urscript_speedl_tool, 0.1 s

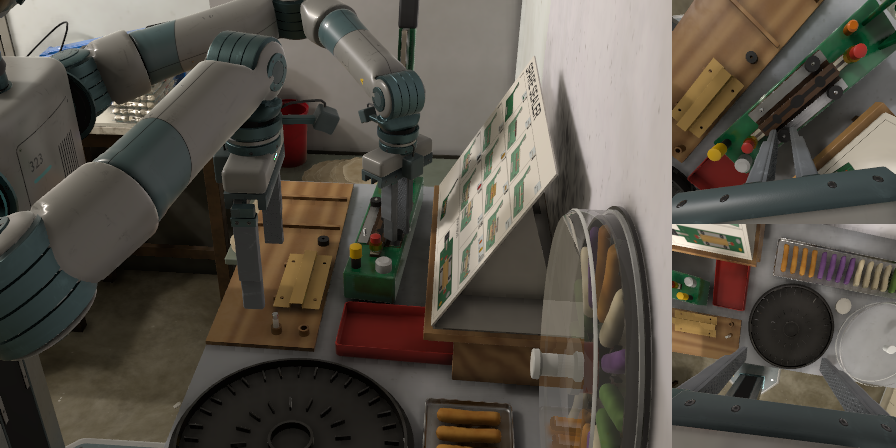R -106 578 830, 0 100 0, -10 0 -99, 128. L 85 785 1227, 0 100 0, 72 0 69, 21. Base. Camera 870, -2 53 85, 100 3 0

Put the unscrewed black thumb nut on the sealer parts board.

speedl(in_tool([0.000, 0.000, 0.000, 0.00, 0.00, 0.00]), a=5) # right
rq_move(0) # right
speedl(in_tool([-0.001, 0.000, -0.005, -0.02, 0.04, -2.01]), a=5) # left
rq_move(236) # left
set_base([0.000, 0.000, 0.00])
